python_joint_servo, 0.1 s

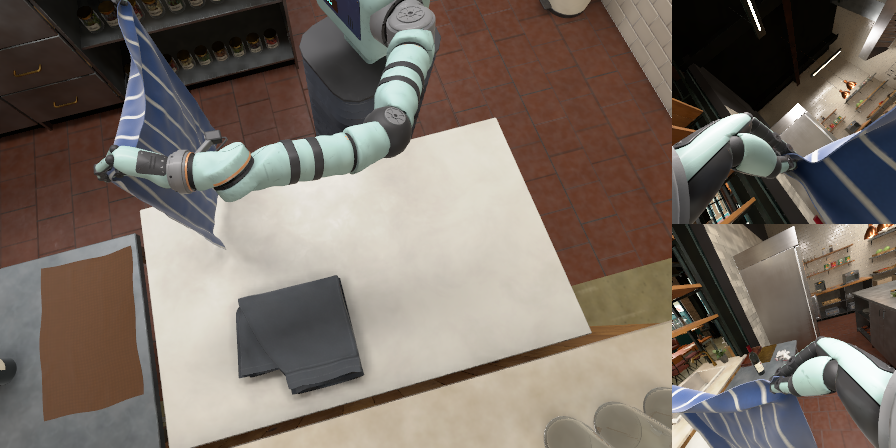R joints 86 36 -21 106 80 -119 155, 531 -46 1406, 49 76 -43, 84 -54 0, 0, tips 13 37 105, 18 42 106, 4 43 106. L joints 96 66 -65 59 -39 27 124, 702 255 1405, 69 -48 -54, -45 30 -84, 0, tips 12 -37 104, 18 -41 105, 3 -38 105. Torso joints 307. Base. Camera 539 675 1943, -14 -25 -96, -81 58 -4
right.servo_j([1.498, 0.635, -0.365, 1.857, 1.399, -2.070, 2.698])
right.gripper.move(0.000)
right.move_thumb(0.013, 0.037, 0.105)
right.move_index(0.018, 0.042, 0.106)
right.move_middle(0.004, 0.043, 0.106)
left.servo_j([1.669, 1.147, -1.136, 1.031, -0.686, 0.476, 2.169])
left.gripper.move(0.000)
left.move_thumb(0.012, -0.037, 0.104)
left.move_index(0.018, -0.041, 0.105)
left.move_middle(0.003, -0.038, 0.105)
torso.move(0.307)
base.move(0.000, 0.000, 0.000)

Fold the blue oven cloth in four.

right.servo_j([1.499, 0.635, -0.365, 1.858, 1.399, -2.071, 2.700])
right.move_thumb(0.017, 0.072, 0.085)
right.move_index(0.015, 0.018, 0.092)
right.move_middle(0.004, 0.030, 0.098)
left.servo_j([1.668, 1.147, -1.135, 1.031, -0.685, 0.477, 2.167])
left.move_thumb(0.017, -0.069, 0.085)
left.move_index(0.015, -0.018, 0.092)
left.move_middle(0.004, -0.028, 0.098)
